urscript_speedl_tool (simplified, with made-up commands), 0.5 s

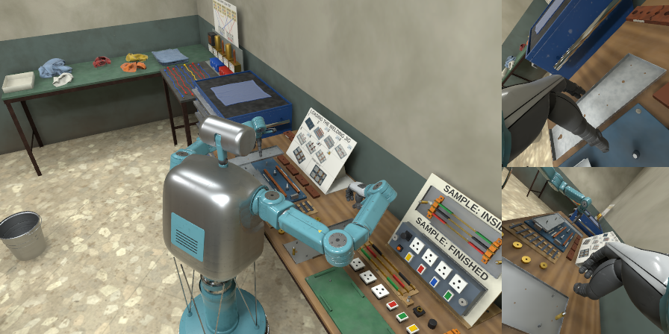R 378 1007 1166, -8 97 25, -29 -26 92, 22, tips 15 29 124, 22 65 125, 4 65 125. L -7 1136 1778, 5 99 -12, 37 -13 -92, 96, tips 15 12 123, 21 -105 124, 4 -106 125. Base. Camera 1198, -2 57 82, 100 4 0

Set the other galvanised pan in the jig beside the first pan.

right: speedl(in_tool([0.000, 0.000, 0.000, 0.00, 0.00, 0.00]), a=5)
right: rq_move(196)
right: set_thumb([0.000, 0.000, 0.000])
right: set_index([0.000, 0.000, 0.000])
right: set_middle([0.000, 0.000, 0.000])
left: speedl(in_tool([0.001, -0.008, 0.020, -0.01, 0.00, -0.03]), a=5)
left: rq_move(0)
left: set_thumb([0.000, 0.000, 0.000])
left: set_index([0.000, 0.000, 0.000])
left: set_middle([0.000, 0.000, 0.000])
set_base([0.000, 0.000, 0.000])
